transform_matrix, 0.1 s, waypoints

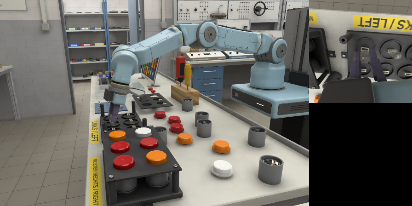R 805 201 70, 27 7 -96, 29 -96 1, 18. Base. Camera 831 952 335, -21 -94 -28, -97 23 -3
matrix: 0.918 0.292 0.268 0.805 0.283 -0.956 0.073 0.201 0.277 0.009 -0.961 0.070; gripper: 0.018
base: 0.000 0.000 0.000

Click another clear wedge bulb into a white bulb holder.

matrix: 0.923 0.285 0.260 0.804 0.277 -0.959 0.068 0.200 0.269 0.009 -0.963 0.064; gripper: 0.010
base: 0.000 -0.001 0.000
